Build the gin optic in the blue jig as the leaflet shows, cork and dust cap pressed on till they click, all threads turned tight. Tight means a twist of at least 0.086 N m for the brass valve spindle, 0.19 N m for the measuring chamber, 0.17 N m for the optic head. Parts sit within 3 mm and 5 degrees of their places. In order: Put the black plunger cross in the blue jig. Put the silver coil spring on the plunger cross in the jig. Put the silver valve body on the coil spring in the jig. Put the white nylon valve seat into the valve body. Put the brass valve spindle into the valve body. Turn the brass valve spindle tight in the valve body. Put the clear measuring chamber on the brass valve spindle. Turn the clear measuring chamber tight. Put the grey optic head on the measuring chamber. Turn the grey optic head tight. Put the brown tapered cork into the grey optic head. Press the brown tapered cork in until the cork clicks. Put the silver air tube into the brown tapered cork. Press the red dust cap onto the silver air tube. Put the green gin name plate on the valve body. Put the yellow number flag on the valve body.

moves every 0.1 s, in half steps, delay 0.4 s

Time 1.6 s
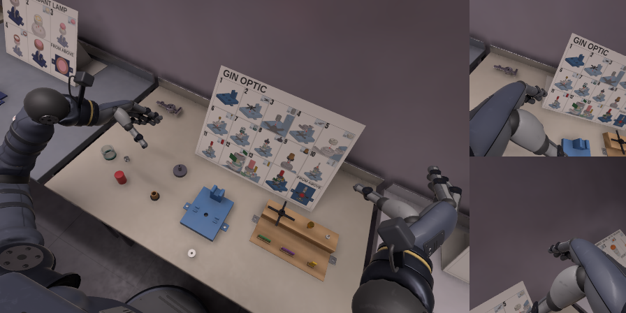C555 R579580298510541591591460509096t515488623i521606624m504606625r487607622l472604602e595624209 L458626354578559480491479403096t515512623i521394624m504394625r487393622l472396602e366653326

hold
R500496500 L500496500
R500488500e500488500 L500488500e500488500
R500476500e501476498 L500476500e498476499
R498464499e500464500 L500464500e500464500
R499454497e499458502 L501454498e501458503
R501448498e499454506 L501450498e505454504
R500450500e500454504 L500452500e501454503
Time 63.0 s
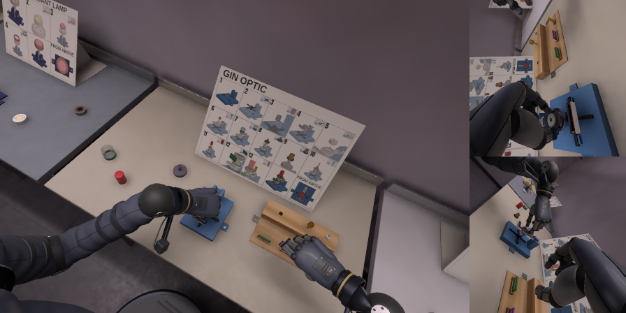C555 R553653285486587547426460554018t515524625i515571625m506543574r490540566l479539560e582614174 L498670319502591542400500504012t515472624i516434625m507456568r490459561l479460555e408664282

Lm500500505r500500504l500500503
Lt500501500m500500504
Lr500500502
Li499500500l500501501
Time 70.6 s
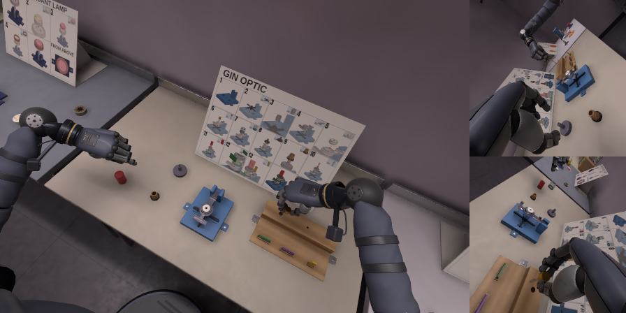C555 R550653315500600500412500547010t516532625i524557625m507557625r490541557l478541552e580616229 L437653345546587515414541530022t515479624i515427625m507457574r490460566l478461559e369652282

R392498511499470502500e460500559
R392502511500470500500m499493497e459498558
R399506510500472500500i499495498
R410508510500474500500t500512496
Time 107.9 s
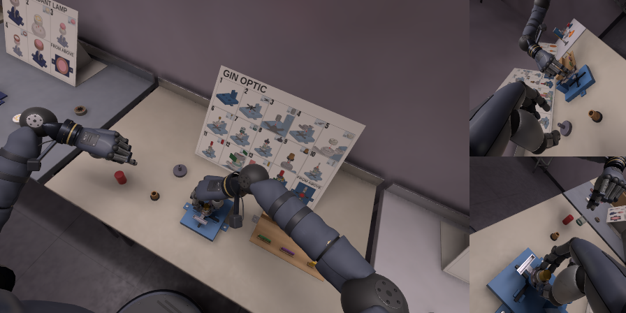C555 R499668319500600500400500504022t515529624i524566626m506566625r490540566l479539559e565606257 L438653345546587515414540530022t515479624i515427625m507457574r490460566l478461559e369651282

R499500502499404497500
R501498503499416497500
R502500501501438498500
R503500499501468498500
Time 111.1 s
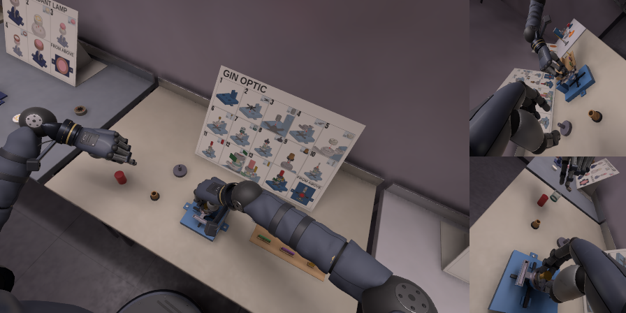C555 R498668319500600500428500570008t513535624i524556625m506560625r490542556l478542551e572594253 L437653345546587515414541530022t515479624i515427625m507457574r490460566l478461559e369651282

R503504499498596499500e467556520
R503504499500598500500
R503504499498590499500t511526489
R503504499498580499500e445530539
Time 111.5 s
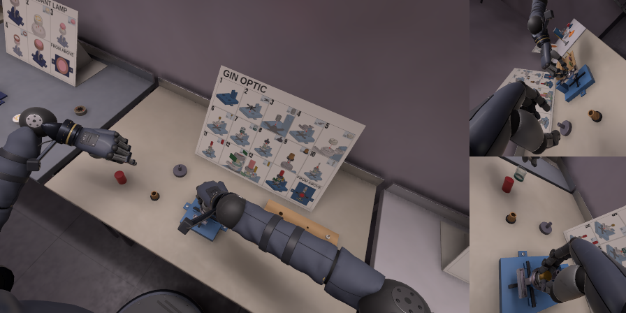C555 R498668319500600500470500596008t512535624i524555625m507561625r490542556l478542551e571602252 L437653345546587515414541530022t515479624i515427625m507457574r490460566l478461559e369651282

R503504497497574497500
R505504498496570498500t511526489i498493497
R506506496496570498500
R505506494496566498500t501521491m497479490
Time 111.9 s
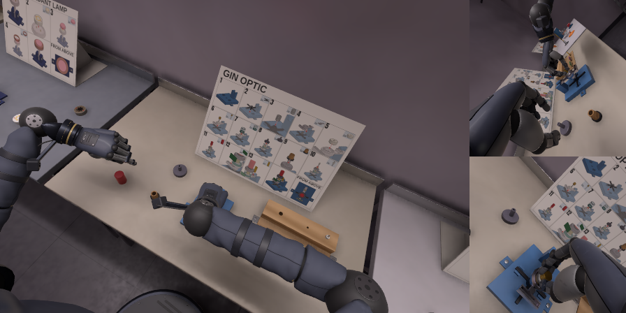C555 R497668320499600501534499594007t512536624i523553624m508562626r490542556l478542551e561611258 L437653345546587515414541530022t515479624i515427625m507457574r490460566l478461559e369651282

R504506491498558499500t496519491i498491496m498486494e452524518
R500506489497544501500i498488495e466506518
R498508490496532500500t498515493e475494517
R495508491496518500500e484492512
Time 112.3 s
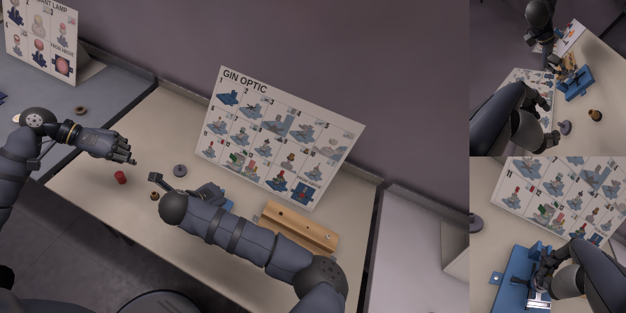C555 R498668321500600501575499566000t521546621i523555625m505554623r490542556l478542551e550617264 L437653345546587515414541530022t515479624i515427625m507457574r490460566l478461559e369651282

Rt498516492
Rm499491496
hold
R501500498500500500500
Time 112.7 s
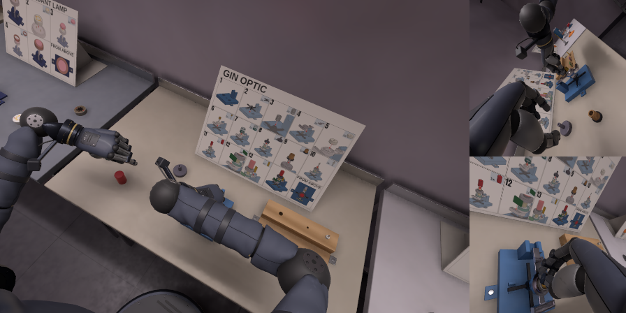C555 R499667320500600502589499545000t520546621i524554625m506554623r490542556l478542551e545617267 L438653345546587515414541530022t515479624i515427625m507457574r490460566l478461559e369651282

hold
hold
Ri496487495
hold
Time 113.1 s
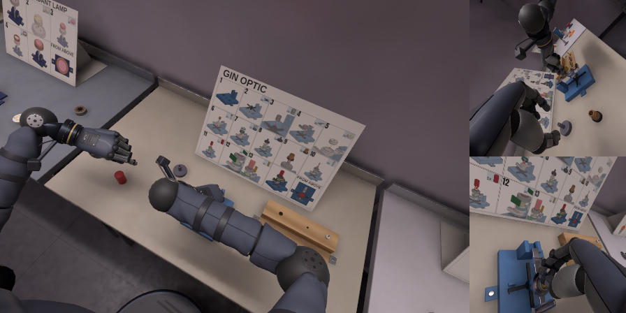C555 R499667321500600502590499544000t519547621i524554625m505551622r490542556l478542551e545616267 L438653345546587515414541530022t515479624i515427625m507457574r490460566l478461559e369651282

hold
R500500500500500500500
Ri498487495
Ri498488495
Rt500513493
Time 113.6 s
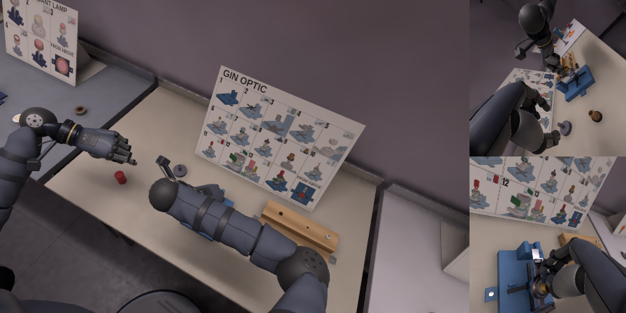C555 R499667320500600502590499544000t517548620i523555625m505547620r490542556l478542551e545616267 L437653345546587515414541530022t515479624i515427625m507457574r490460566l478461559e369651282

Rt500511494i498490496m500498500
Rt499500498i500498498m500505502r500499502l501499502
Rt498485502i501508500m501514504r500498506l500499503
Rt497478503i502513501m501517504r500498509l500499505
Rt497478505m501515504l500499504
Rt497480504i501512502
Rt495481505i501513503r500500502l500500502
Rt494480504i501514503
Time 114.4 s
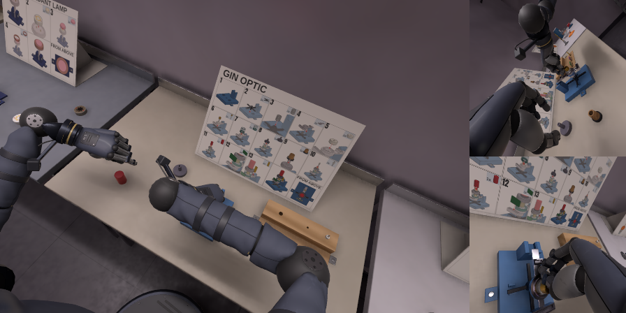C555 R499667321500600502590499544000t517544620i524557624m505555623r490541560l478541553e545616267 L437653345546587515414541530022t515479624i515427625m507457574r490460566l478461559e369651282

Rt494479504i500515503l500500502
Rt493477504i501516503l501499502
Ri501517503
Ri501517503
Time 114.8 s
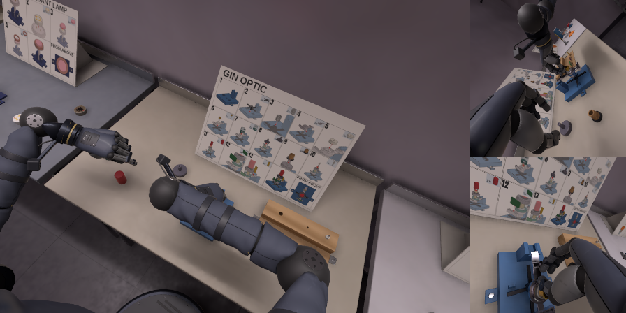C555 R499666321500600502590499544010t518537621i523558623m506566626r490540566l478540557e545616267 L437653345546587515414541530022t515479624i515427625m507457574r490460566l478461559e369651282

Rt492477503i502517503
R497512492t491477503i502518503
R494518489496498500500t490476503i503519504e497500501
R493520486494496499500t489475503i503520504e498494504
R492522488494494499500t489473503i503520504e500492504
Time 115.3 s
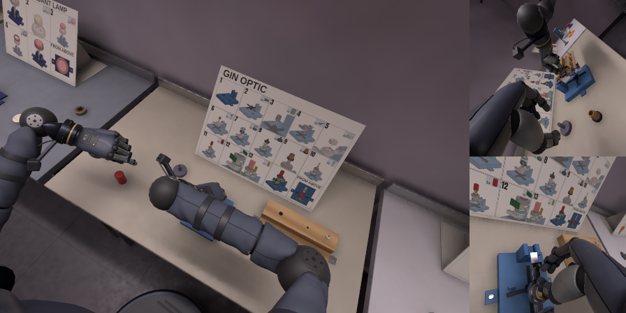C555 R499666321500600503590499544013t519536623i522561623m506566626r490540566l479539559e545616268 L437653345546587515414541530022t515479624i515427625m507457574r490460566l478461559e369651282

R494522489496486500500t487472503i503520504e509492500
R497522488496468500500t486470502i504520503e524488491
R499522488496444500500t485468502i504521503e541484481
R499522487496420500500t483467502i504522503e561486466
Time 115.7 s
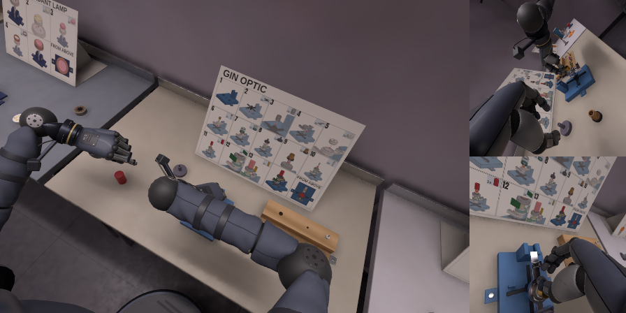C555 R498666321501600502589498546012t520538622i523562624m506566626r490540566l479539559e545613269 L437653345546587515414541530022t515479624i515427625m507457574r490460566l478461559e369651282

R499522487496404500500t482466501i505522503
R500522485496396500500t481465501i505523503
R503522484496400498500t480463500i505524502
R506518487498414499500t482470499i503513501e556468457
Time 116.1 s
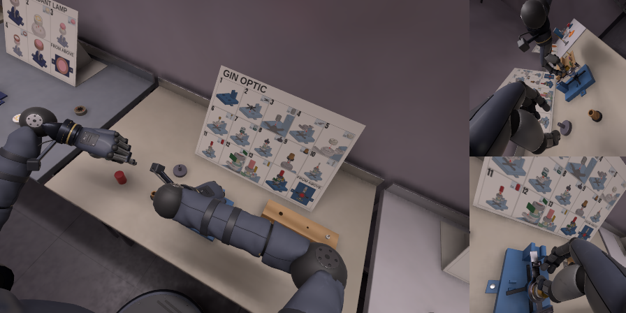C555 R498666321500600502567498575012t520537623i523562625m506566626r490540566l479539559e553608265 L437653345546587515414541530022t515479624i515427625m507457574r490460566l478461559e369651282

R504500500500436500500t506511500i498488498
R502498501500466500500t512523501i496483498
Rt513523501i497486498
hold
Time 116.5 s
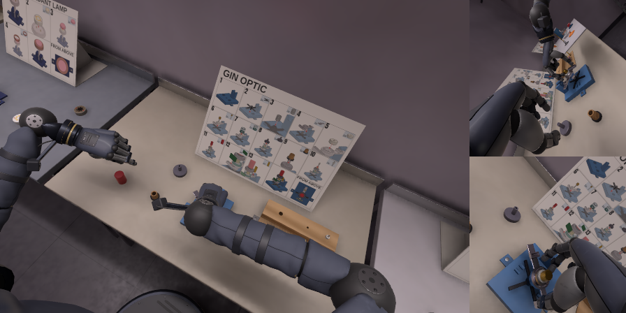C555 R498669319501600500504500600057t501503624i527584627m506566626r490540566l479539559e567603256 L438653345546587515414541530022t515479624i515427625m507457574r490460566l478461559e369651282

Ri500497500
Rt501505500i500495500m500494500
R500500500t500506500i500495500
Rt500506500i500494500m500494500
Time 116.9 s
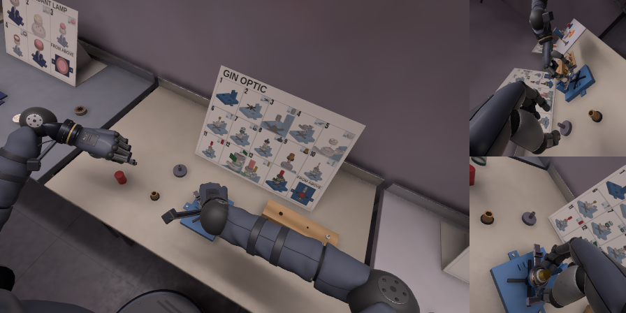C555 R498668319501600500489500599025t514526625i524567625m506566626r490540566l479539559e569600255 L437653345546587515414541530022t515479624i515427625m507457574r490460566l478461559e369651282

Rt500506500i500494500m500499500
Rt500507499i500496499m500500499
Rt501510496i499496498m500495497r500500499
Rt502518493i498492496m500489495r500500497l500500497
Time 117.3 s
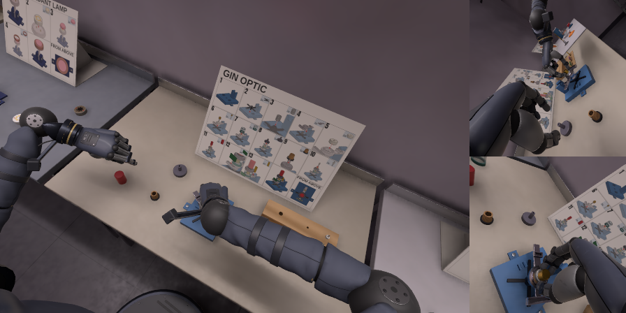C555 R498668319501600500489500599014t515532625i524562626m506561626r490540566l479539559e569600255 L437653345546587515414541530022t515479624i515427625m507457574r490460566l478461559e369651282

Rt503520492i498490496m500487495l501500497
R500500500499504502500i498490497r500500497
R499500497499516502500r500500497l501501498
R499500497500526500500l500500498
R496500498500530500500t503523491i497489496m499486494r500500497l500500498
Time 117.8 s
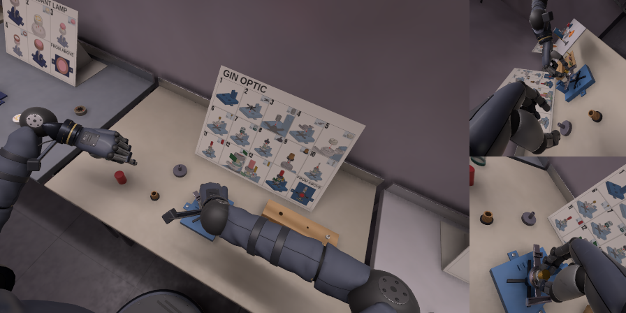C555 R498669319501600500489500599011t515535624i524560625m507561626r490540564l479539557e569600255 L437653345546587515414541530022t515479624i515427625m507457574r490460566l478461559e369651282

R496500498500530500500t503525489i497488495m499485492r500500497l500500498
R498500499500530500500t503527488i497487495m498484492l500501498
R498500499498530499500r500501497l500501498e479508517
R498500499497530501500l500501498
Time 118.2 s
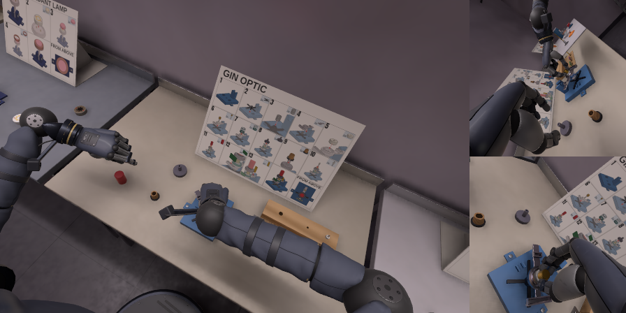C555 R498668319500600501505499600011t515535624i524560625m507561626r491540561l479540555e567603256 L438653345546587515414541530022t515479624i515427625m507457574r490460566l478461559e369651282

R498500499500530500500t504524490m501485493
R499500497500530500500t503518494i498490497m502489495r499501499l500501499
R500500500500530500500t504521492i498489496m501488494l500501499
R500500500500530500500t504524490i497487495m500486493r499501499e477508516
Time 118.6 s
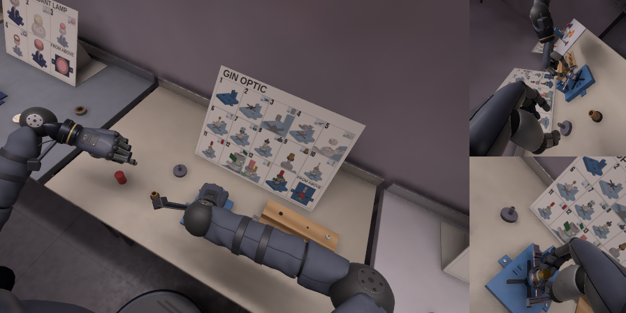C555 R498668319500600500527500596009t514536624i524560625m504560625r491541558l479541552e563605259 L437653345546587515414541530022t515479624i515427625m507457574r490460566l478461559e369651282

R498500499500530500500t504527488i497486494m499485492r500502499
R498500499498530499500
R497500501497526501500t505526489
R500500500500514500500
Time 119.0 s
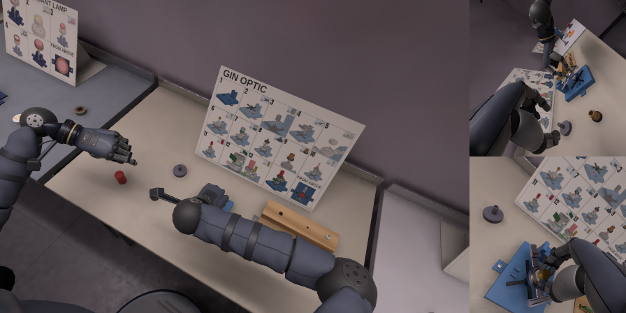C555 R498669319500600501547499588010t514535624i524560625m506560626r490541557l478542551e558608262 L438653345546587515414541530022t515479624i515427625m507457574r490460566l478461559e369651282

R501500498500504500500
hold
hold
Rt504516494i498492497m501490495
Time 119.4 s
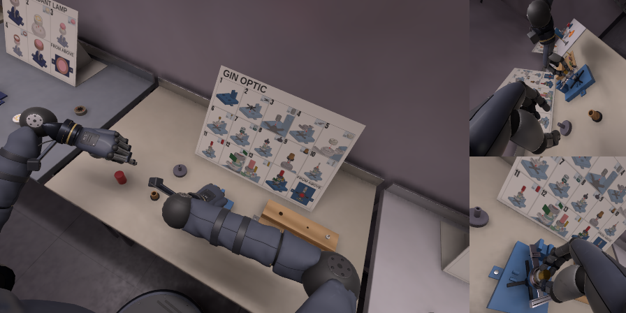C555 R498669319501600500562499579010t512536624i524560625m505560626r490543556l478542551e554611264 L437653345546587515414541530022t515479624i515427625m507457574r490460566l478461559e369651282

Rt501503499i500499499m500498499
Rt500499500i500501500m500501500
Rt500498500i500502500m499503500
Rt500497500i500503500m499504500
Rt501494500i500504500m500505500r500499501l500499501
Rt502495500i500504500m501503500r500499502
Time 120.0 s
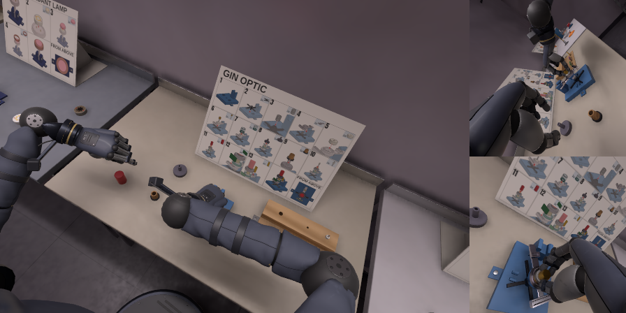C555 R498669319501600500562500579011t512535624i524561625m505561626r490543556l478542551e554611264 L437653345546587515414541530022t515479624i515427625m507457574r490460566l478461559e369651282

Ri500501500m502501500r500498506l501498505
Rr500499504l500499504
Rt501500500l501499506
Rr500498503
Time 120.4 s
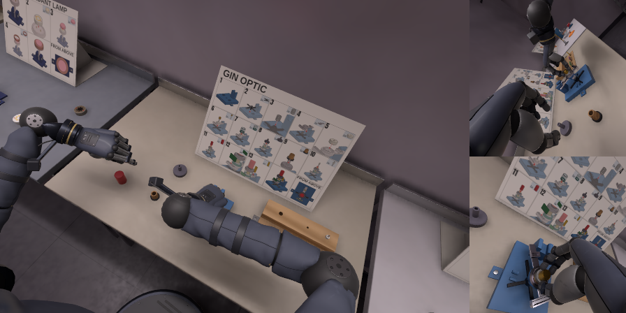C555 R498669319500600500562500578020t513530624i524565625m504565626r490542556l478541551e554611264 L437653345546587515414541530022t515479624i515427625m507457574r490460566l478461559e369651282

Rr500498503l501499503
Rr500499503
Rr500500502l500500501
hold
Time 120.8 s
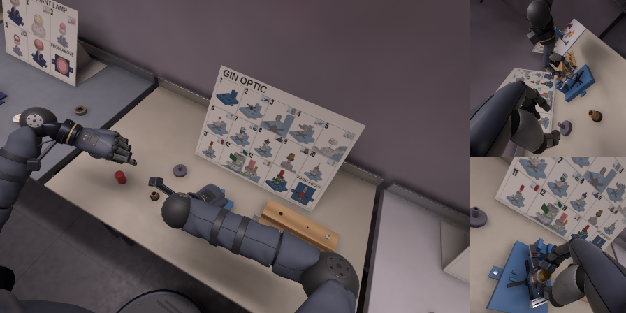C555 R498669319500600500562500578022t514528624i524565625m506566626r490541561l479540557e554611264 L437653345546587515414541530022t515479624i515427625m507457574r490460566l478461559e369651282

R500500500500498500500r500501501
R500500500500496500500r500501501
R500500500500488500500
R501500498500468500500
R501500498500446500500e540472479
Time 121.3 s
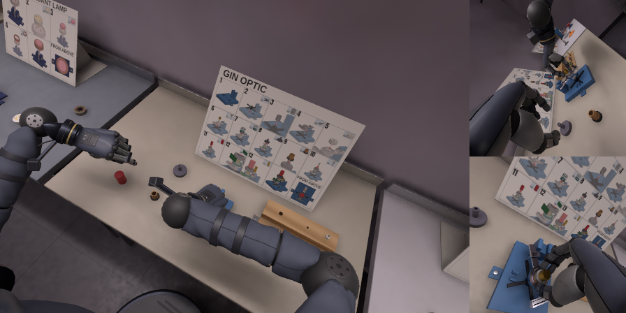C555 R498669319500600500562500579022t515528624i524565625m506566626r490539565l479539559e555611264 L437653345546587515414541530022t515479624i515427625m507457574r490460566l478461559e369651282

R503500499500422500500
R503498499499406502500e560456459
R503498499499400502500
R502498501501404503500e543448469
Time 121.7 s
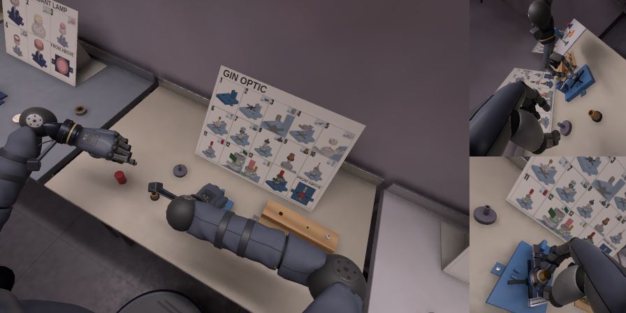C555 R498669319501600500542500591022t515528624i524565625m506566626r490540566l479539559e559608261 L437653345546587515414541530022t515479624i515427625m507457574r490460566l478461559e369651282

R500500500499416502500
R502498501499438502500
R501498503501468503500
hold
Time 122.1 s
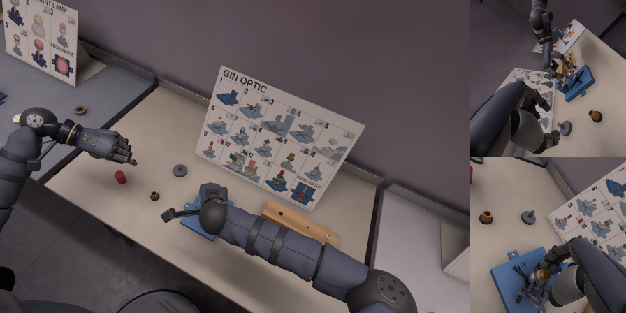C555 R498669319501600500474501596022t515528624i524565625m506566626r490540566l479539559e570598254 L438653345546587515414541530022t515479624i515427625m507457574r490460566l478461559e369651282

hold
hold
Rt500504501i500496501m500494500
hold
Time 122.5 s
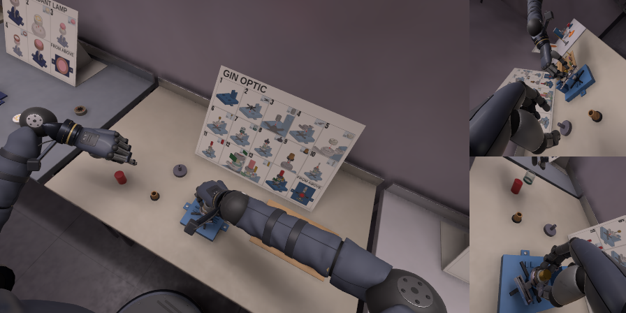C555 R498669319500600500447500585022t515528624i524565625m506566626r490540566l479539559e571592253 L437653345546587515414541530022t515479624i515427625m507457574r490460566l478461559e369651282

Rt500505500i500495500m500494500
Rt500506499i500493499m500500499
Rt500504499i500493499
Ri499498499m500496498
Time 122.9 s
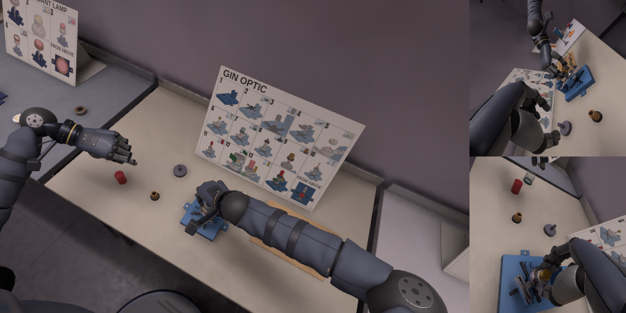C555 R498669319500600500447500585017t515531625i524562626m506562626r490540566l479539559e571592253 L437653345546587515414541530022t515479624i515427625m507457574r490460566l478461559e369651282

Rt502514496i498494498m500490497r500500498l500500499
Rt503522492i497491496m500487496r500500497l501500497
R501500498500504500500
R501500498500516500500t503522492i498490496m499487494r500500497e501508498
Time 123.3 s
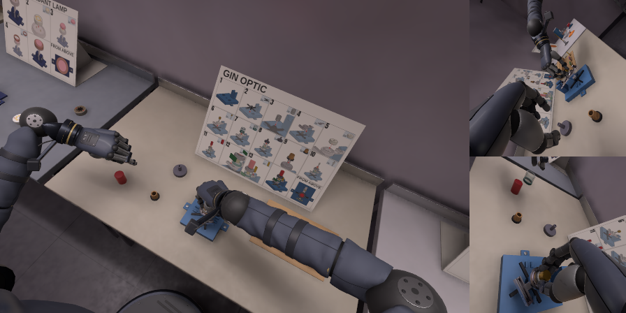C555 R498669319500600500447500585013t514533625i525559626m506562625r490540566l479539559e571592253 L437653345546587515414541530022t515479624i515427625m507457574r490460566l478461559e369651282

R501500498500526500500m499486493r500500497l500500498
R501500498498530499500t504523491i498489496m499484493l500500498
R501500498498532499500t506526489i498488495m498483491r500500497l500500498
R500500500501532498500t507529487i497487495m498481490l500501498
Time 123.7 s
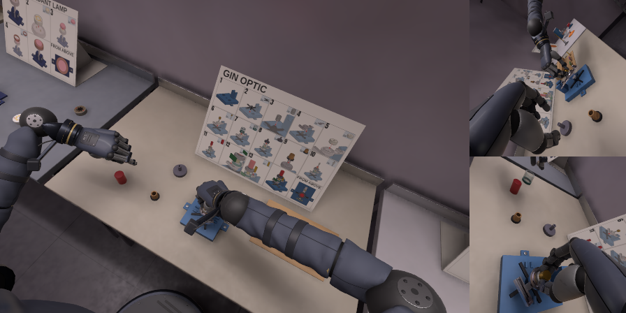C555 R498669319500600500452500588011t514534624i524558625m507562627r490540563l479539557e572593253 L437653345546587515414541530022t515479624i515427625m507457574r490460566l478461559e369651282

R501500498501530498500t509529487i497488495m498480490r500501497l500501498
R501500498500530500500t510528488l500501498
R501500498498530499500t510527488l500501498e489510510
R499500497498530499500r499501499
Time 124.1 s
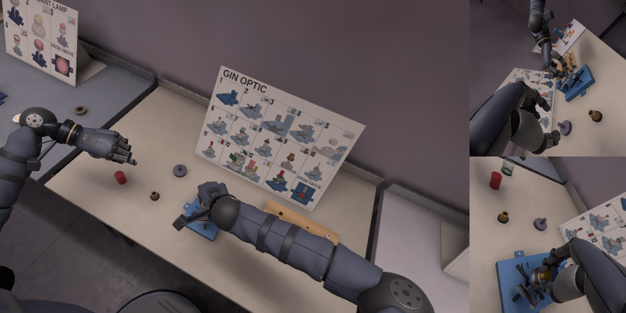C555 R498669319500600500473500596009t511535624i524557625m506562626r491540559l479540554e571598253 L437653345546587515414541530022t515479624i515427625m507457574r490460566l478461559e369651282

R501500498498530499500
R501500498498530499500t513527488m497479489r499501499l500501499
R501500498498530499500
R501500498500532500500t515527488m496478488r500501499
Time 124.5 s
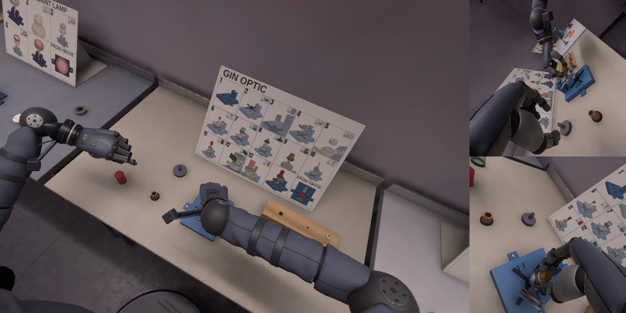C555 R498668319500600501494499600009t510536623i524557625m508563627r490541557l478541552e568601255 L437653345546587515414541530022t515479624i515427625m507457574r490460566l478461559e369651282

R501500498498526499500e483506514
R502500496498514499500t516528488m495477488
hold
R502500496498502499500t518528488m497478488r500501500
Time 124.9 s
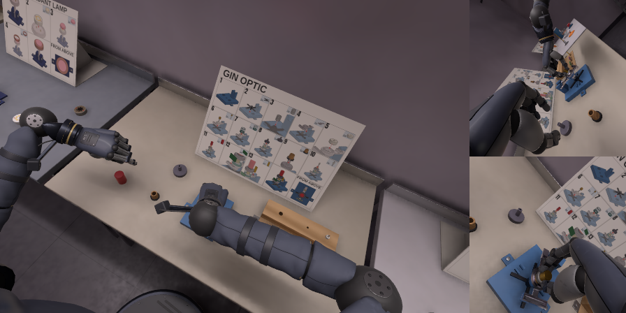C555 R498669320500600501517499599009t509536623i524557625m510563627r490542556l478542551e565605257 L437653345546587515414541530022t515479624i515427625m507457574r490460566l478461559e369651282

Rm502484491
Ri496485494m504490495
Rt511519492i497487495m502503502
Rt503506498i499495499m499501501
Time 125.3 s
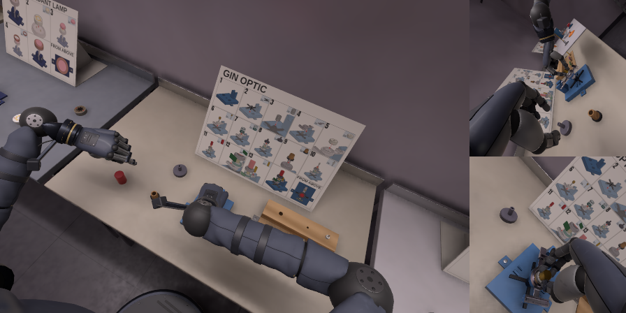C555 R498669319500600501523499597005t511537623i525559625m501556624r490542556l478542551e564605258 L437653345546587515414541530022t515479624i515427625m507457574r490460566l478461559e369651282

Rt498498500i499499500m498500500
Rt498497500i499501500m498501500
Rt499496500i499502499m499503500
Rt500496500i499503499m498505500
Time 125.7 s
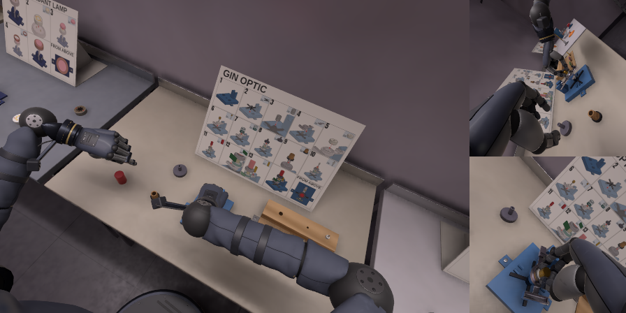C555 R498668319500600500523500597001t514539623i526562626m504549620r490543556l478542551e564605258 L437653345546587515414541530022t515479624i515427625m507457574r490460566l478461559e369651282

Rt502492500i499504499m500513503r500498503l500498504
Rt502494501i499503500m502517505r500499503l500499503
Rt502495501i499500500m504515505r500498506l501498506
Rm503505503l500500503
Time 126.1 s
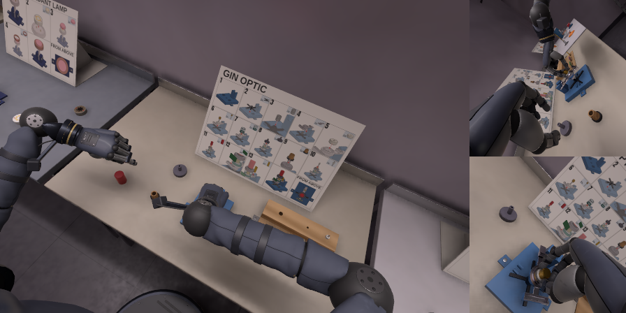C555 R498669319500600500523500597008t512535623i525564625m502550620r490543556l478542551e564605258 L437653345546587515414541530022t515479624i515427625m507457574r490460566l478461559e369651282

Rt501499500m502500501l500500503
Rt501500500m501498500r500500502l500500502
Rr500500502
Rr500500502
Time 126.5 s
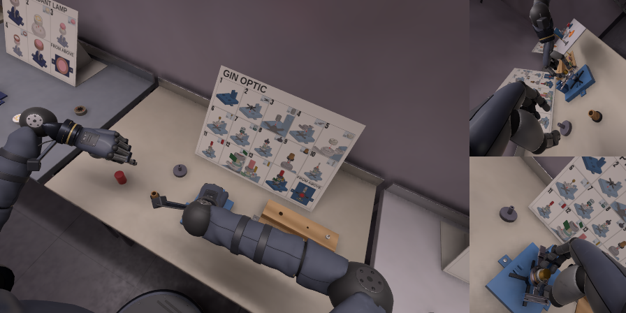C555 R498669319500600500523500597024t514528624i524566625m505567625r490541562l478540556e564605258 L437653345546587515414541530022t515479624i515427625m507457574r490460566l478461559e369651282

Rr500500502l501500501
Rt500503500i500496500m500496500r500500502l501499501
Rt500504500i500495500m500495500
Rt500504500i500495500m500495500
Rt500504500i500495500m500495500
Rt500504500i500495500m500499500
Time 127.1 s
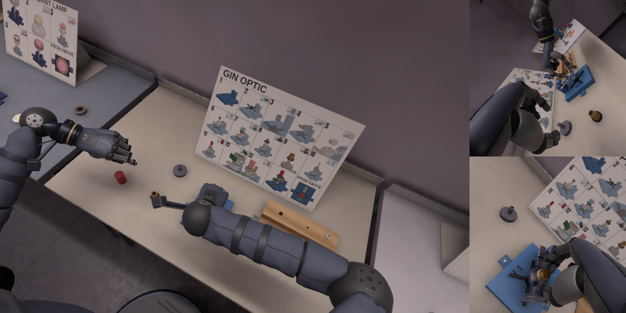C555 R498669319500600500523500597022t515529624i524565625m506565625r490541565l479540559e563605259 L437653345546587515414541530022t515479624i515427625m507457574r490460566l478461559e369651282

Rt500499500i500499500m500498499
Rt501511497i499495498m500493497r500500499l500500499
Rt502521492i497489496m500488495r500500497l500500497
R501500498500502500500l501500497
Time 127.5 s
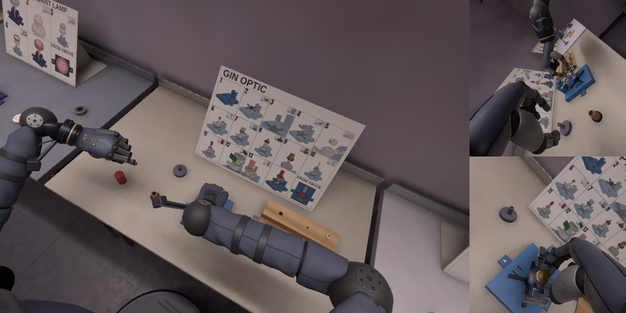C555 R498668319500600500523500597013t515532624i524560626m506561626r490540566l479539559e563605259 L437653345546587515414541530022t515479624i515427625m507457574r490460566l478461559e369651282

R500500500500512500500t502522492i498489496m499487494r500500497
R498500499500524500500i498488496m499486494r500500497l501501498
R498500499500530500500m499486493l500500498
R500500500500530500500t504523491m500485493r500500497l500500498
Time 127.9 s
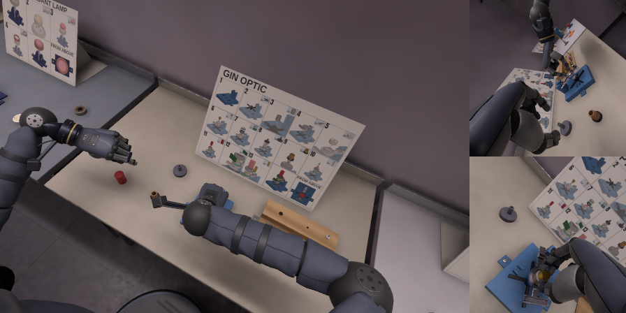C555 R498669319500600500524500597011t515534624i523560626m506561626r490540563l479539557e563605259 L437653345546587515414541530022t515479624i515427625m507457574r490460566l478461559e369651282

R501500498500530500500t506525489i498488495m500483492r500500497l500500498e480506515
R501500498500530500500l500501498
R501500498498530499500t507520493i498491497m499485493r500501497l500501498
R498500499497530501500t507523491i498490496m497483492
